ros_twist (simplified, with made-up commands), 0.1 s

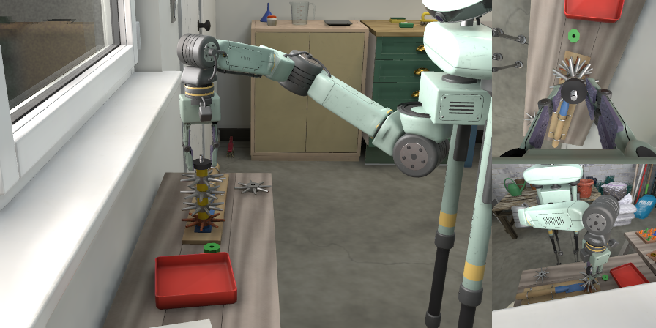R 742 154 186, 0 0 -100, 95 32 0, 41. Base. Camera 521 1411 644, 9 -93 -35, -100 -9 0

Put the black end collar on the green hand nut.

twist: {linear: {x: 0.001, y: -0.001, z: 0.086}, angular: {x: 0.00, y: 0.00, z: 0.00}}
gripper: {position: 0.035}
cmd_vel: {linear: {x: 0.000, y: 0.000}, angular: {z: 0.00}}
